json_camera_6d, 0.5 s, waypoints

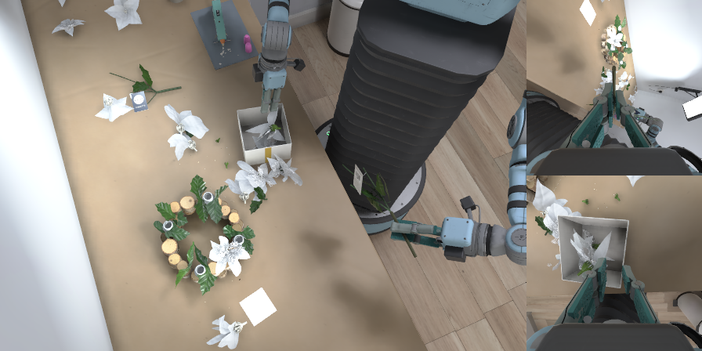R 11 -202 1268, -8 52 85, -26 -84 48, 26. L 289 114 988, -82 -6 56, -48 -44 -76, 2. Camera 1230, -1 -39 -92
{"right": {"position": [0.011, -0.202, 1.268], "rotation": [-0.962, 0.179, -0.204, -0.259, -0.836, 0.484], "gripper": 0.026}, "left": {"position": [0.289, 0.114, 0.988], "rotation": [-0.296, 0.894, -0.335, -0.483, -0.443, -0.756], "gripper": 0.002}}

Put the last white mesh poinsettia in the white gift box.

{"right": {"position": [0.007, -0.200, 1.294], "rotation": [-0.954, 0.068, -0.293, -0.185, -0.902, 0.390], "gripper": 0.026}, "left": {"position": [0.270, 0.116, 0.969], "rotation": [-0.419, 0.699, -0.579, -0.331, -0.712, -0.620], "gripper": 0.000}}
